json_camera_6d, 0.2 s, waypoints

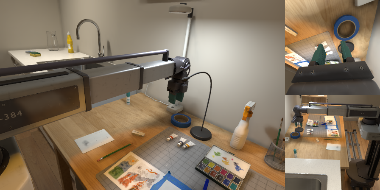R 170 24 836, -6 92 40, 80 -20 57, 44. Camera 502, 5 -91 -40
{"arm": {"position": [0.170, 0.024, 0.836], "rotation": [-0.602, -0.349, 0.718, 0.797, -0.198, 0.571], "gripper": 0.044}}

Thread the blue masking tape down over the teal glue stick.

{"arm": {"position": [0.187, 0.024, 0.839], "rotation": [-0.568, -0.358, 0.741, 0.821, -0.189, 0.538], "gripper": 0.044}}
